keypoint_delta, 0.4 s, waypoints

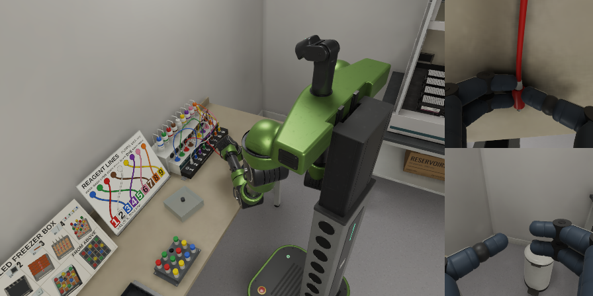R 459 1192 1569, 15 7 99, 99 -8 -15, 22, tips 0 -20 130, 12 19 131, -12 19 131. L 5 1322 1280, 8 99 -10, 72 1 69, 4, tips 0 11 125, 12 -10 128, -12 -11 130. Base. Camera 2121, -5 67 74, 100 7 0

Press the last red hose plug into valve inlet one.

R500500500495500500504499499t500500500i500500500m500500500 L500470499497500499503500505t500484490i500515492m500516489 B500499500
